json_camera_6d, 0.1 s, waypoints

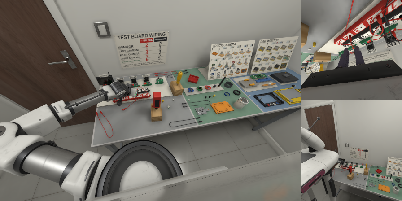R -116 -60 724, 22 -3 98, -94 -27 20, 19. Base. Head -11 52. Camera 653, 0 -61 -79
{"arm": {"position": [-0.116, -0.060, 0.724], "rotation": [-0.254, 0.963, 0.088, -0.942, -0.267, 0.202], "gripper": 0.019}, "base": [0.000, 0.000, 0.000], "head": [-0.199, 0.912]}

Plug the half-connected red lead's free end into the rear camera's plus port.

{"arm": {"position": [-0.126, -0.077, 0.689], "rotation": [-0.308, 0.951, -0.008, -0.928, -0.299, 0.223], "gripper": 0.022}, "base": [0.000, 0.000, 0.000], "head": [-0.185, 0.907]}
